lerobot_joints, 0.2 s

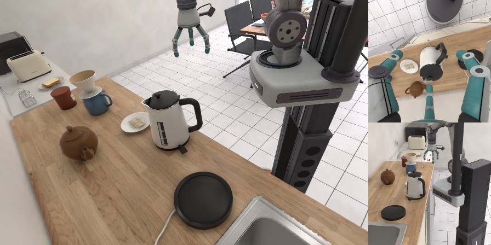R joints 4 9 114 57 -94, 349 -17 340, 1 0 -100, 0 100 0, 102, tips 0 -58 123, 50 29 123, -50 29 123. Torso joints 835. Camera 315 677 597, 12 -76 -64, -99 -4 -14
{"j1.pos": 3.5, "j2.pos": 9.3, "j3.pos": 113.6, "j4.pos": 56.7, "j5.pos": -93.6, "grip.pos": 86, "thumb_x.pos": 0.0, "thumb_y.pos": -58.0, "thumb_z.pos": 123.3, "index_x.pos": 49.9, "index_y.pos": 28.8, "index_z.pos": 122.9, "middle_x.pos": -49.9, "middle_y.pos": 28.8, "middle_z.pos": 122.9, "t1.pos": 835.0}

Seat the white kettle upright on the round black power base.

{"j1.pos": 3.5, "j2.pos": 9.2, "j3.pos": 113.2, "j4.pos": 57.2, "j5.pos": -93.6, "grip.pos": 86, "thumb_x.pos": 0.0, "thumb_y.pos": -57.6, "thumb_z.pos": 122.6, "index_x.pos": 50.2, "index_y.pos": 29.1, "index_z.pos": 122.8, "middle_x.pos": -50.2, "middle_y.pos": 29.1, "middle_z.pos": 122.8, "t1.pos": 821.0}
